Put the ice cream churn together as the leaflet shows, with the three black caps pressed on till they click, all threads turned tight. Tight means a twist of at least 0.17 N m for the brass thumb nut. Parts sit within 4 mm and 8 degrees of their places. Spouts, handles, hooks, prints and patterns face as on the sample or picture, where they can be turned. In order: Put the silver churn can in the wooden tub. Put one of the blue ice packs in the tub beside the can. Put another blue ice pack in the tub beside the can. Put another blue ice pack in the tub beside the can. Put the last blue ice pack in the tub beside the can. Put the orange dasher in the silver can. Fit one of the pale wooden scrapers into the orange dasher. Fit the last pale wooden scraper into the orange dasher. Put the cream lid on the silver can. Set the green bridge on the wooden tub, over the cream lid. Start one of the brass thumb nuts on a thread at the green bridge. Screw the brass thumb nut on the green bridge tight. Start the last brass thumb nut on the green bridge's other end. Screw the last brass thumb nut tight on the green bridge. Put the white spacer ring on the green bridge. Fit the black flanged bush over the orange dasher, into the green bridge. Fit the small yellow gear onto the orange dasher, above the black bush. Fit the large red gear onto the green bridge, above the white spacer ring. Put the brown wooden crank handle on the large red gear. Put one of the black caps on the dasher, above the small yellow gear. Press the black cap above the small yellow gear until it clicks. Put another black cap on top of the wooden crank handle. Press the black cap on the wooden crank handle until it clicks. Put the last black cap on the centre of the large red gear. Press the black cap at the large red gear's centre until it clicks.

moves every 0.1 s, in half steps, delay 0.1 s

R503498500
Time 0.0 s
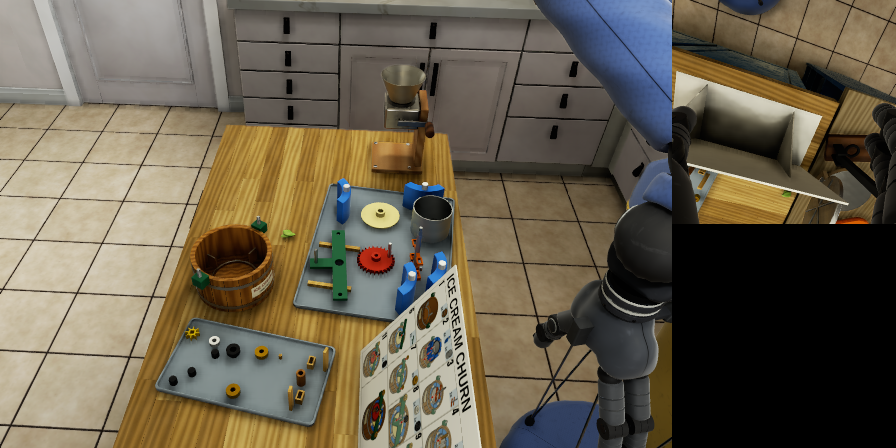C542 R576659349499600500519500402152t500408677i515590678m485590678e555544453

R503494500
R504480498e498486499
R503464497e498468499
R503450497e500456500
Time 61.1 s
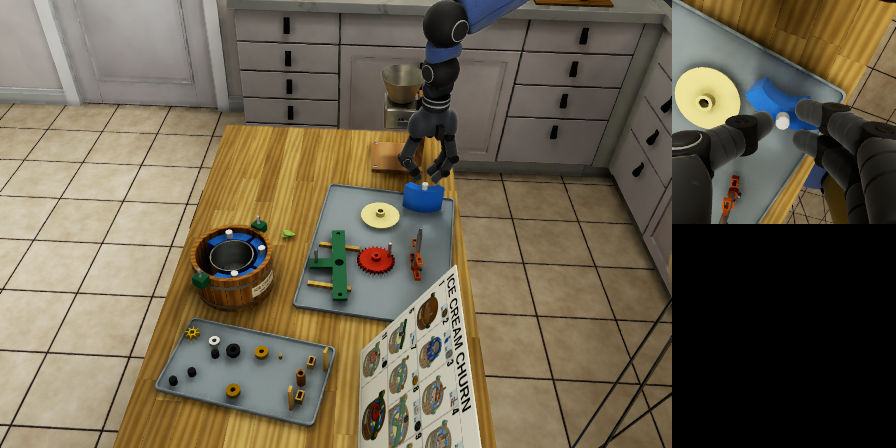C542 R557708527500600500598500522019t500478677i515520678m485520678e646583573

R501518496
R501512496e503516503
R503504497
hold
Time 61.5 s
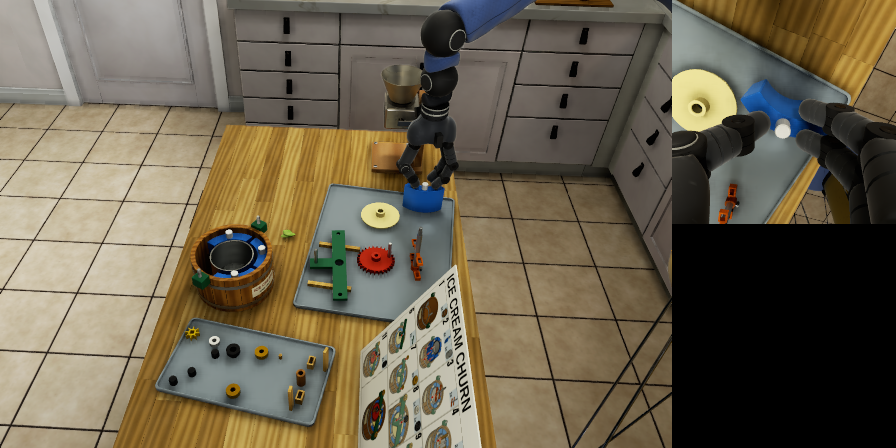C542 R557712526500600500598500522023t500476676i515523678m485522678e644585573

hold
Rt500503500i500496500m500497500
Rt500504500i500495500m500496500
Ri500495500
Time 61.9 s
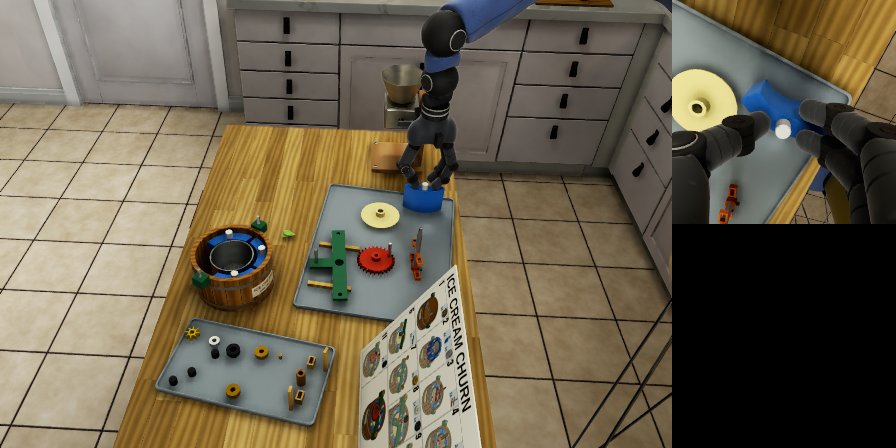C542 R557712526499600500598500522023t500476676i515522678m485522678e645585573

Rt500504501i500495500m500496501
Rt500504501i500495500m500496501
Rt500504500i500495500m500496500
Rt500505500i500495500m500494500
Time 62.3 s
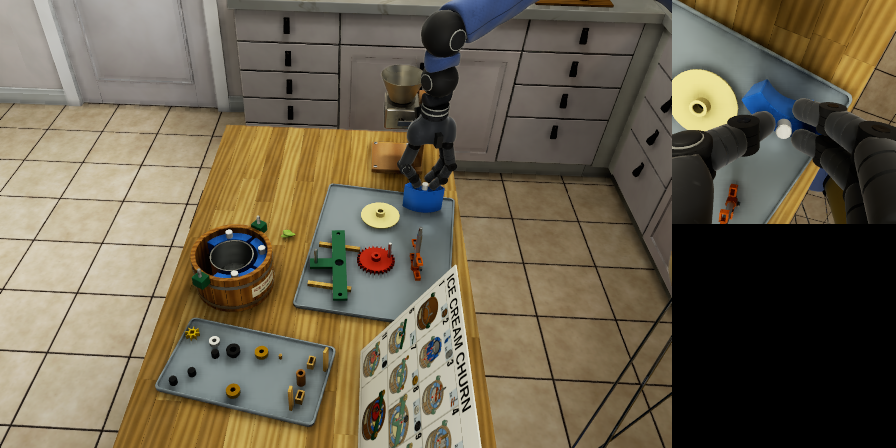C542 R557712526499600500598501522013t500481677i515516678m485517678e645585573

Rt500506500i500495500m500494500
Rt500501500i500494500m500499500
Rt500501499i500498499m500498499
Rt500508496i500495497m500492496
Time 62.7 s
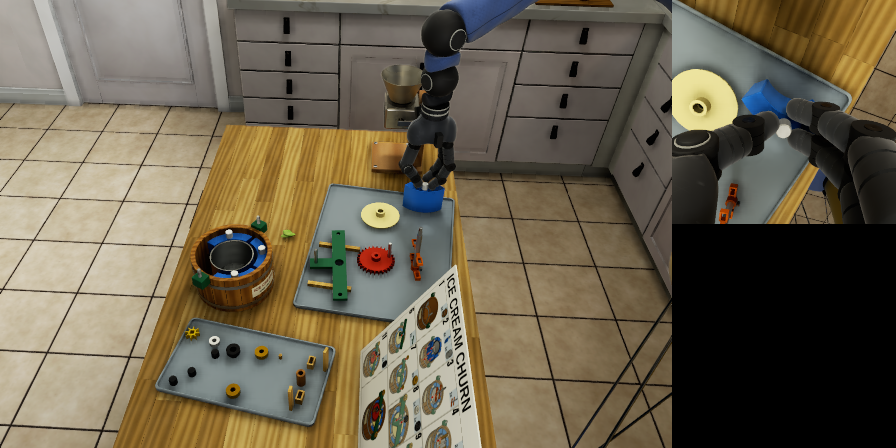C542 R557712526499600500598500522006t500484677i515510678m485515679e645585573

Rt500516493i500490495m500486495
R503498497t500522490i500487494m500482493
R501484496
R498468490t500519491m500481492
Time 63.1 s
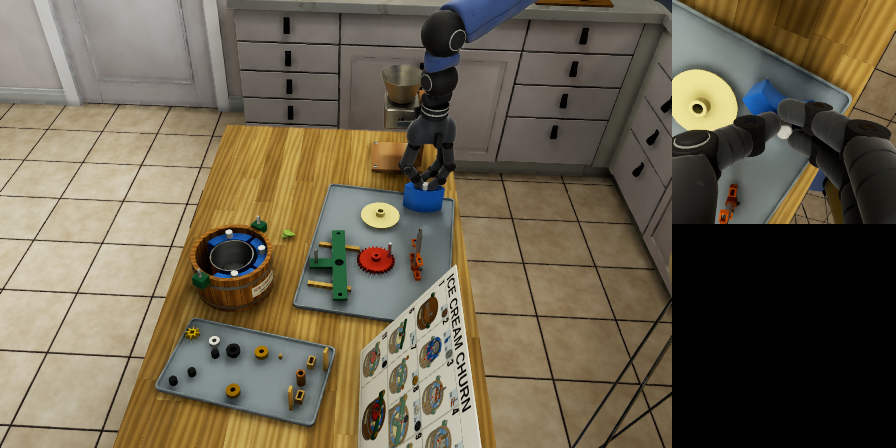C542 R557712527500600500598500522000t500487676i515502674m485514678e645585573

R481450473500502500500m500479491
R459438455500506500500i500495498
R433438436500514500500
R417446425500524500500e402462470
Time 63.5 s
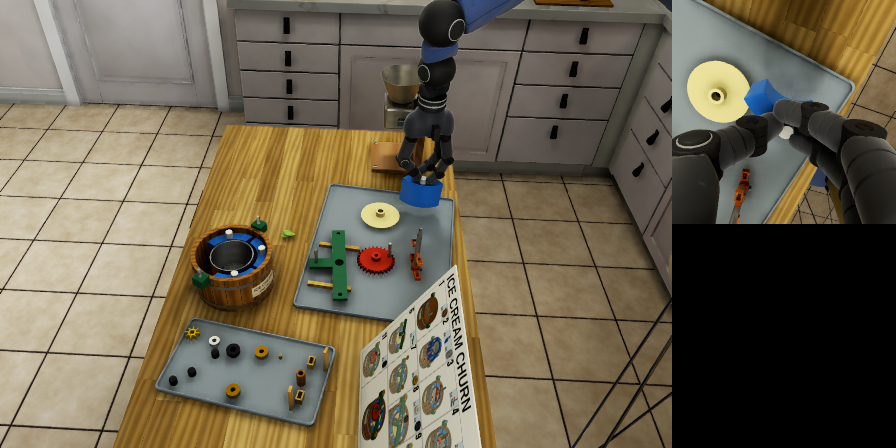C542 R553704522499600500598501520000t500488676i515500673m485515679e640582572

R407454422498532499500e387464460
R402456423498536499500e390470457
R403460426500538500500e397474455
R403464429499538502500e401480450
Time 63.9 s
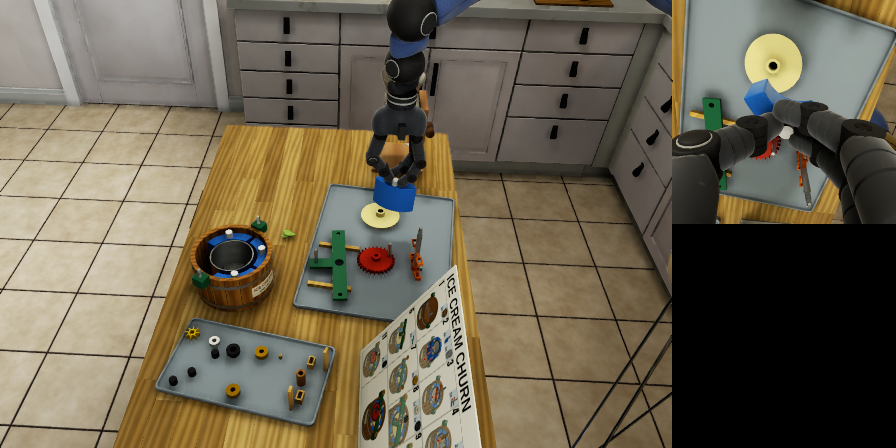C542 R533694506500600500600500498000t500488676i515500674m485515679e618574564

R399464431499538502500e405484449
R393464434499538502500e404488443
R392468436499538502500e407486437
R392470438500538503500e409470428
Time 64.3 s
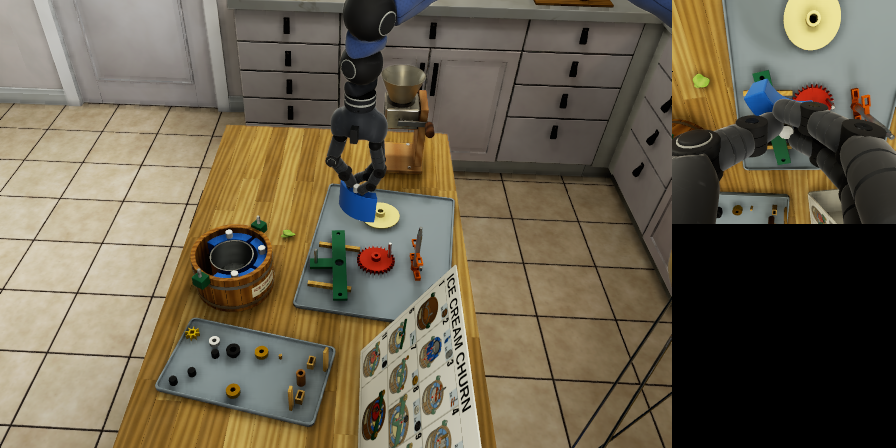C542 R511687492500600499595500470000t500488676i515500674m485515679e596569552

R390470441500538503500e412466424
R390470444500538503500e415484424
R389472446500538503500e417500422
R386476449500538503500
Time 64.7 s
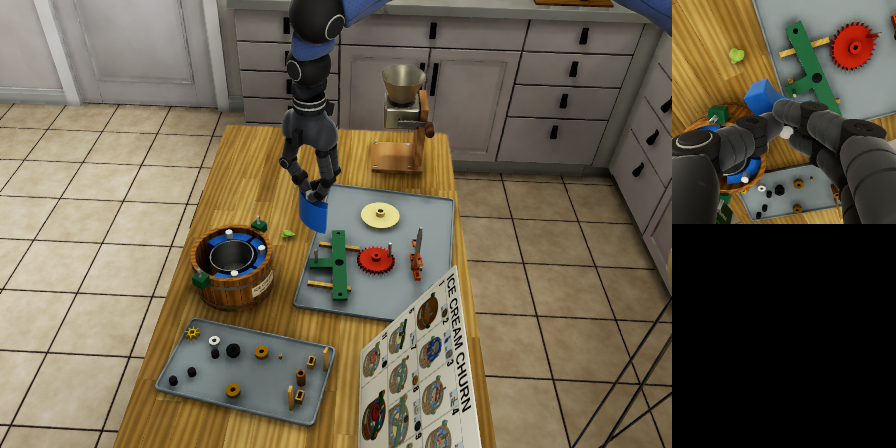C542 R488682480499600499583500445000t500488676i515500674m485515679e577563535

R384480452500538503500
R381486455500536503500
R381492458502532504500
R385506463502526504500t500517492m500478490e421532395
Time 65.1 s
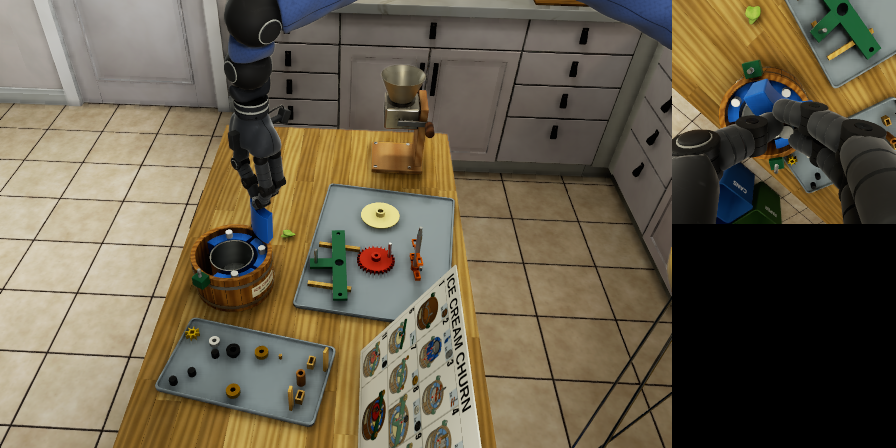C542 R462678470499600499565500424000t500488676i515500674m485515679e559565517

R397520471502516504500e430534397
R419534481502508504500
R452538491502504504500
R480534499
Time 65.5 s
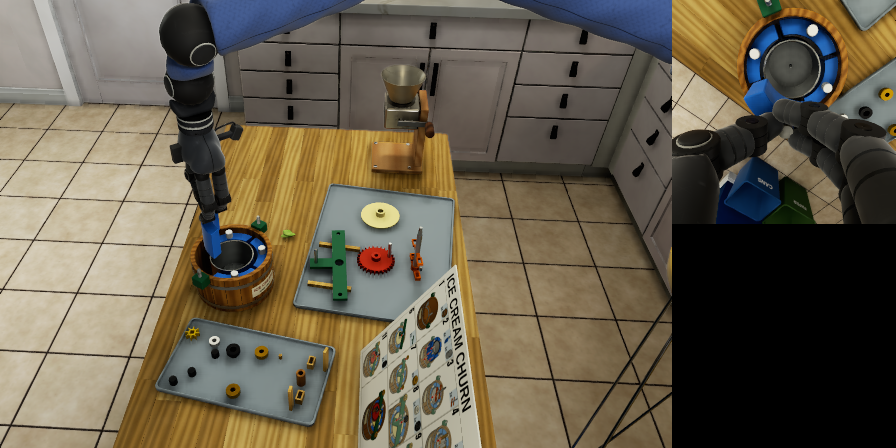C542 R440682463498600499554500416000t500488676i515500674m485515679e545571496

R496518502
hold
hold
R504498495
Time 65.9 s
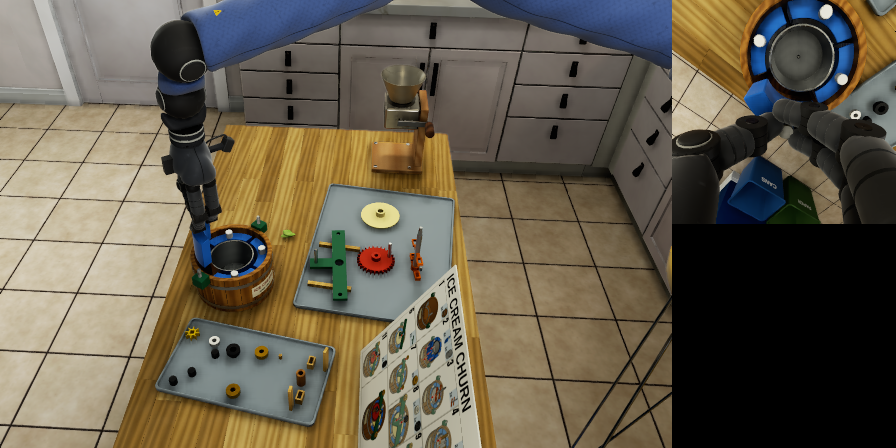C542 R437687464497600500553501415000t500488676i515499674m485515679e543575494

hold
R501502498498496499500
R500510503493492496500
R500524506493490496500
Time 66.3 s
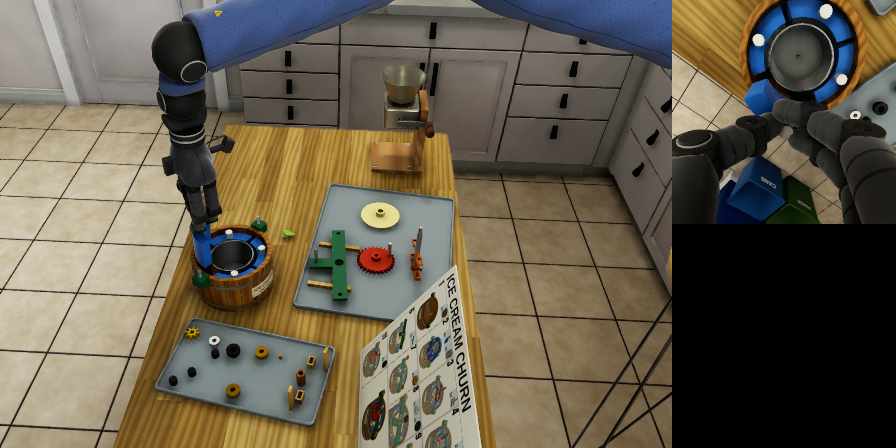C542 R437688463497600499554501416000t500488676i515499674m485515679e543575494

R500538503
R500544497
R498544496
R500536497
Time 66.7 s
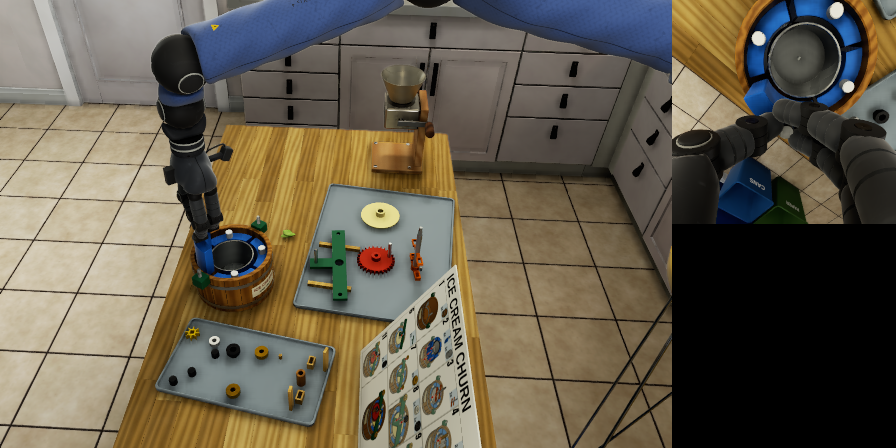C542 R437695464499600496558497418000t500488676i515499674m485515679e542581493

R501526498
R504516498
R503506497
hold
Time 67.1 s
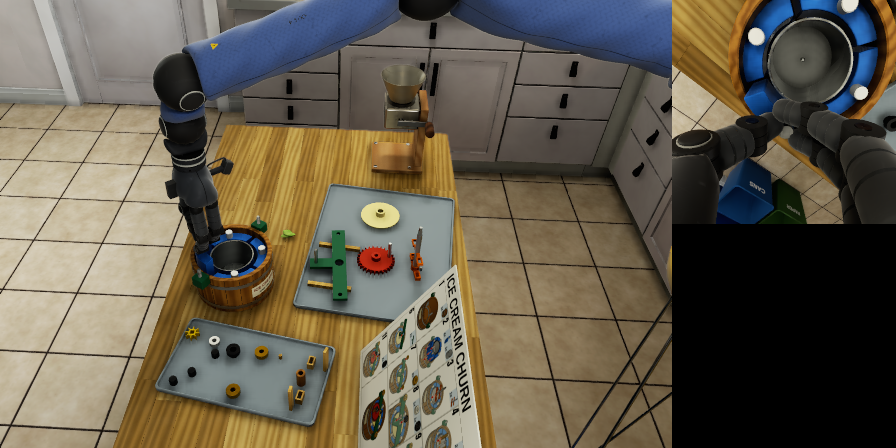C542 R436702464499600496558497418000t500488676i515499674m485515679e541585492

hold
hold
R504498498
R504504498500502503500
R504508498499502504500t500516493m500477490
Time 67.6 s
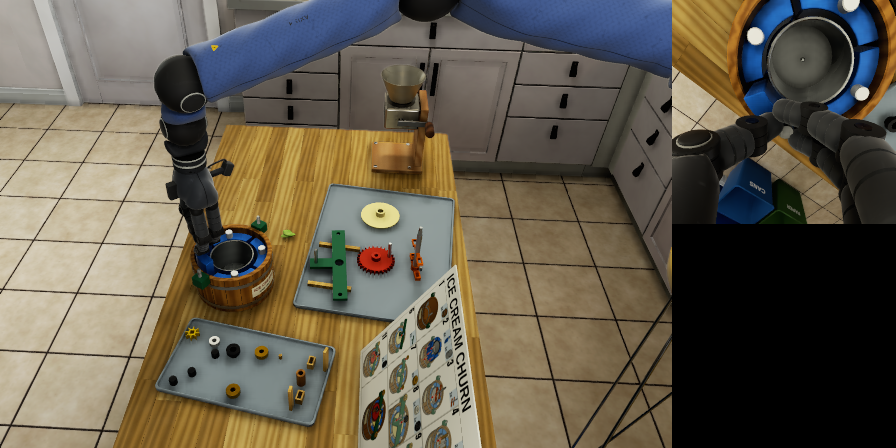C542 R436703464498600496558497418000t500488676i515499674m485515679e541585492

R504508498499502504500
R504508498
R505508497
R504508495500500503500
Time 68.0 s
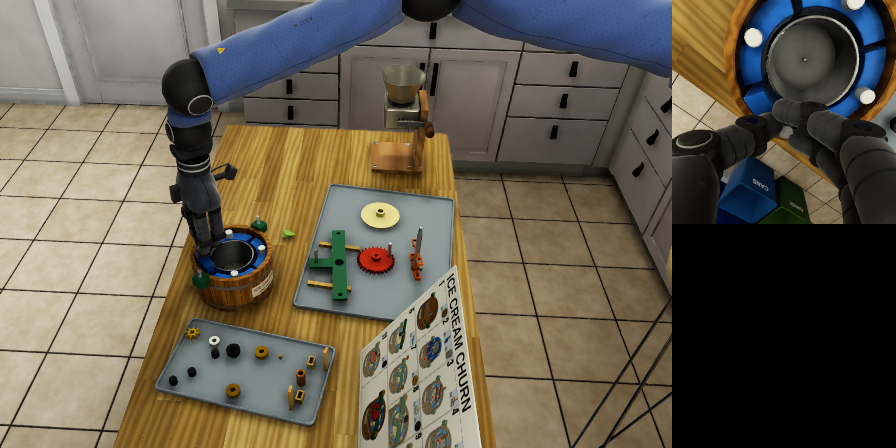C542 R437705464496600495557498418000t500487676i515499674m485515679e542587495

R503508497
R504508498
R504508498499500502500
R504508498
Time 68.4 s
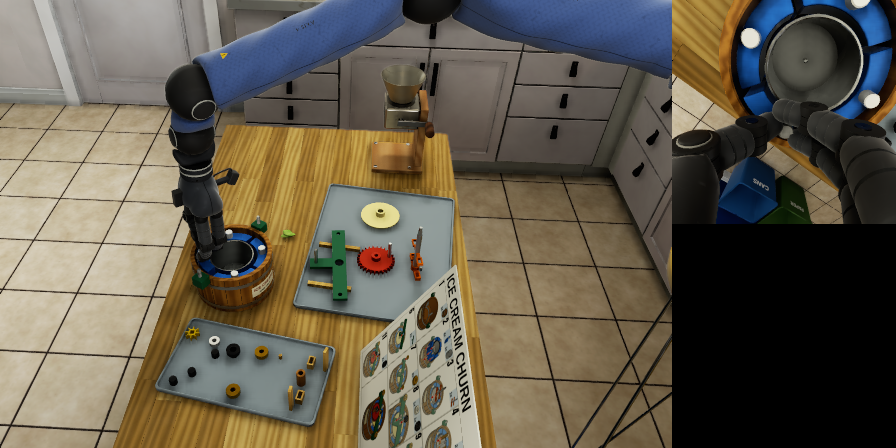C542 R437708464495600495557499418000t500487676i515499674m485515679e543588496

R504508498
R503508497
R503506497
hold
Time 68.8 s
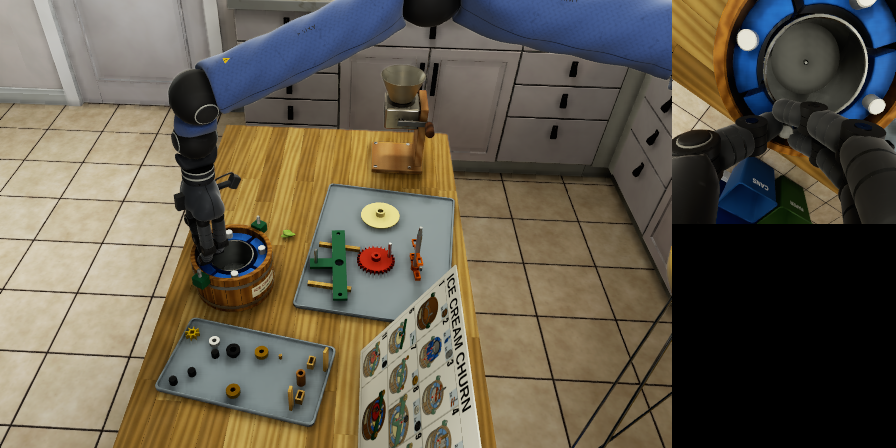C542 R437711464495600495557499418000t500487676i515499674m485515679e543590497

hold
Rt500515494m500480491
Rt500506498i500498499m500491497
Rt500499500i500501500m500501500
Rt500498500i500502500m500502500
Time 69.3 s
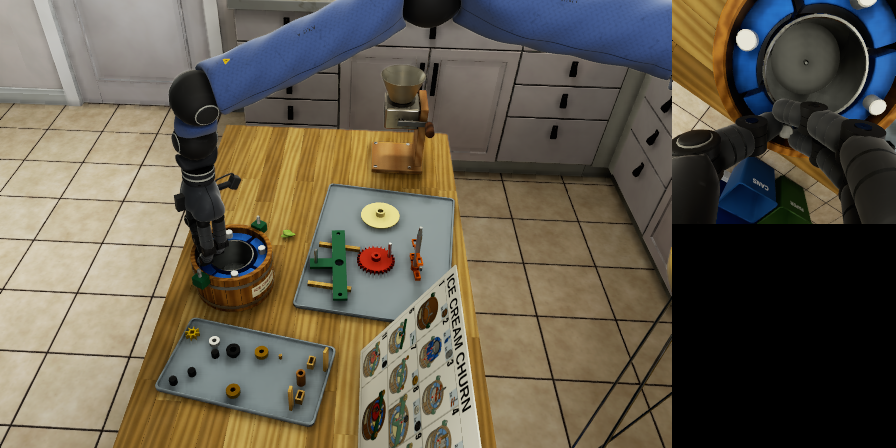C542 R437711464495600495557499418000t500487676i515500674m485516679e543590497

Rt500497500i500503500m500503500
Rt500496500i500504500m500503500
Rt500493500i500513502m500505499
Rt500492500i500514503
Rt500495500i500513503m500501499
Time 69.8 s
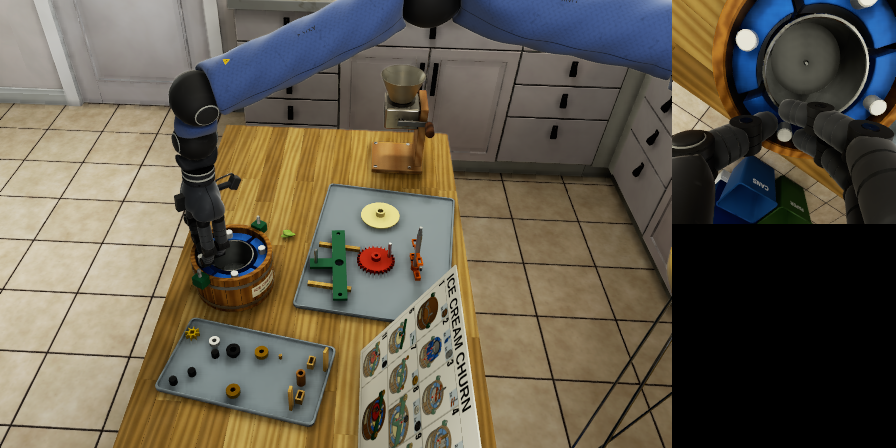C542 R437711464495600495557499418009t500482676i515507675m485520679e543590497

Rt500496501i500508503m500498500
hold
R504496498t500496501
R508494499t500496501i500501500
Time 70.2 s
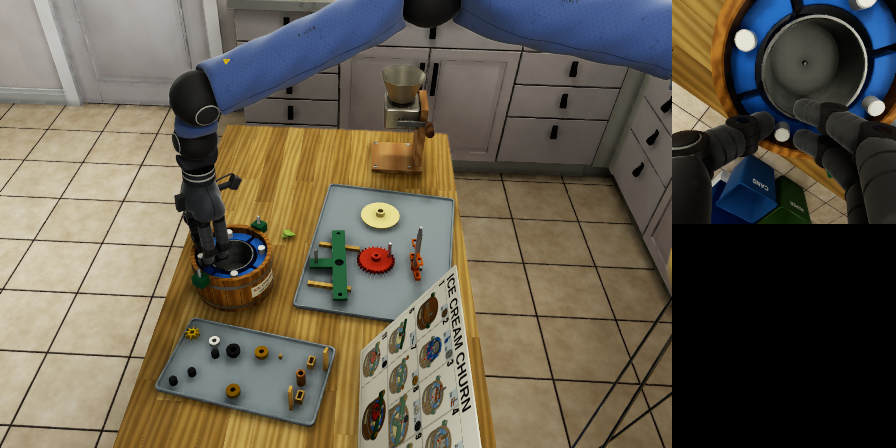C542 R438711464495600495557499418016t500480676i515518678m485520678e543590497

R508480499t500497501i500501500
R510466498t500499501e502482501
R534456500t500502500e517470527
R568456503t500503500e536468559
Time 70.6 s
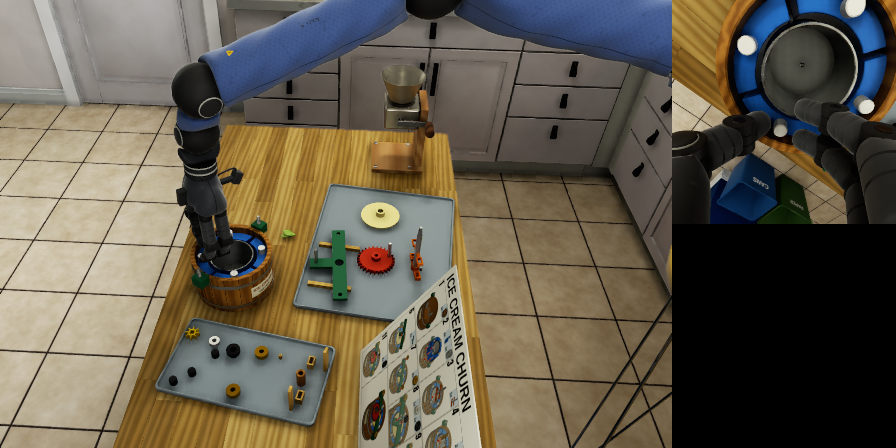C542 R439706464494600495557499418020t500476677i515519678m485519678e544587499

R601458507e551468579
R623464509500500497500
R633470510501502496500
R635476507502502494500
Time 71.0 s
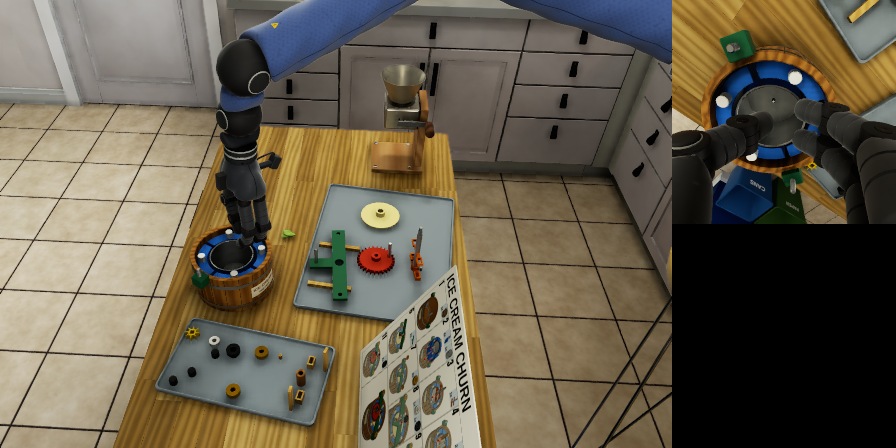C542 R461698467494600496556500417017t500479677i515519678m485519678e556579516

R634478505e566486574
R635478507502500494500e569486571
R637478508e570490566
R637482508501500493500e569492561
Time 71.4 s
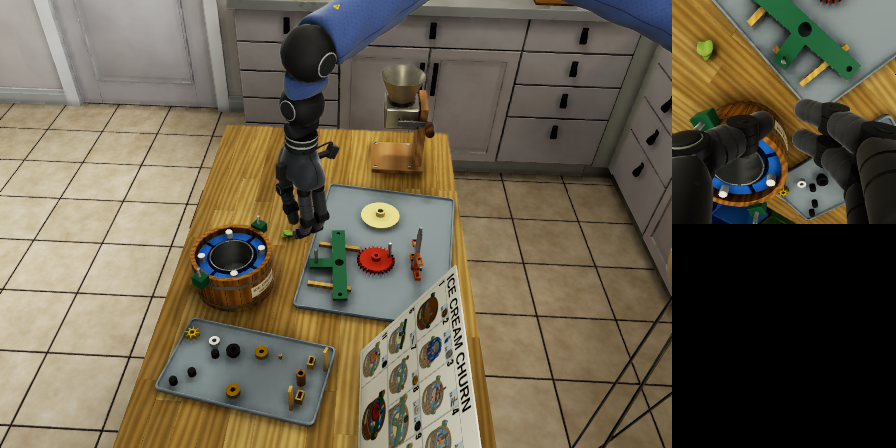C542 R489694469495600498556501417017t500479677i515519678m485519678e571575533

R637484508501502493500e567490554
R637484508501502493500
R637488508502500494500
R637492508502500494500e571502549
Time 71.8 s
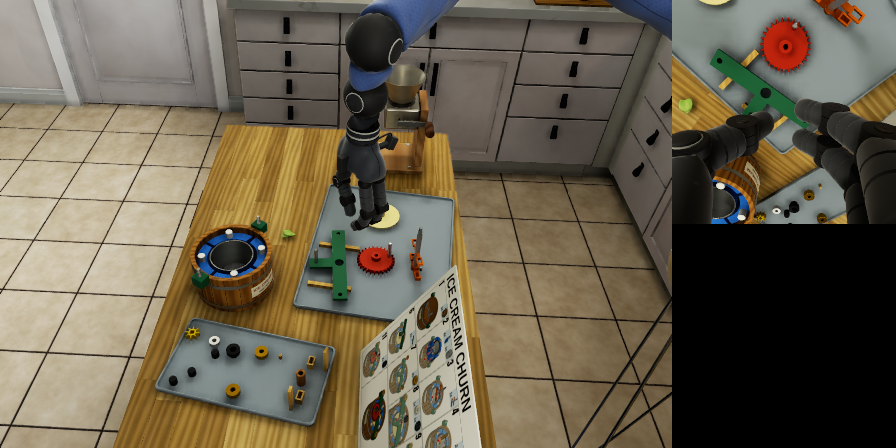C542 R517691471497600499555501417017t500479677i515519678m485519678e587572546

R627500507e564478536
R613510506e560482532
R581520503e542502525
R547524500
